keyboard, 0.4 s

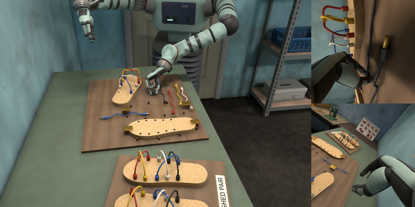R -250 360 998, 21 98 -7, 2 -8 -100, 15, tips 13 20 105, 13 59 105, 6 36 63. L -10 610 993, 9 71 -69, 99 2 15, 0, tips 13 -32 104, 13 -50 106, 6 -37 55. Base. Camera 632, 0 56 83, 100 0 0

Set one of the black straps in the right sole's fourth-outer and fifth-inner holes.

R> s1 L> a9 r8 s28 k1 e4 thumb -1 3 2 index -1 -5 3 middle 0 0 -1
